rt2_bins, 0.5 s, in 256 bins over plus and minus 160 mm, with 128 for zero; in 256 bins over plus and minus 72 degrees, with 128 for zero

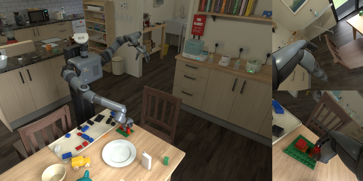R 674 -116 51, -1 2 -100, -3 100 2, 25, tips 17 24 123, 25 66 125, 6 65 124, -14 43 56. L 430 378 433, 1 0 -100, -97 -26 -1, 96, tips 17 13 122, 29 -106 123, 6 -107 125, -18 -107 121. Base. Camera 1451 -943 1106, -54 66 -52, 77 64 0

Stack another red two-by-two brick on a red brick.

0 128 128 124 128 128 128 227 127 127 128 128 129 128 128 128 128 128 128 128 128 128 128 128 128 128 0 128 128 128 128 128 128 128 128 128 128 128 128 128 128 128
